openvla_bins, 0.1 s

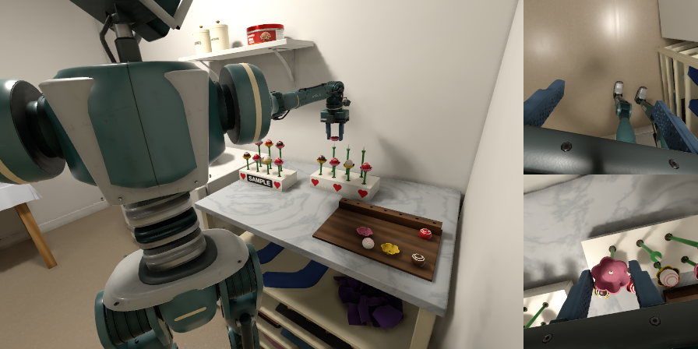R 328 -167 1084, 15 87 46, 76 19 -62, 45. L -679 -28 832, 8 92 38, 92 -21 33, 110. Base. Camera 508, -8 -92 -38

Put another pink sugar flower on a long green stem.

127 130 128 128 128 128 100 128 128 128 128 128 128 255 128 128 128
